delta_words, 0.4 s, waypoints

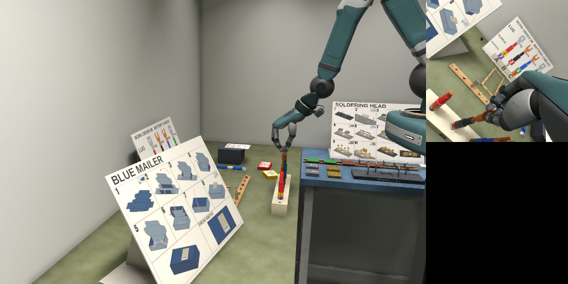R 243 320 1186, 4 99 10, -97 2 22, 0, tips 16 41 124, 24 54 125, 6 53 125. Base. Camera 1339, 0 25 97, 100 0 0

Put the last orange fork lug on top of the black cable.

R down 8 tipaway 0t501510496i499495498m500494497 B500500500
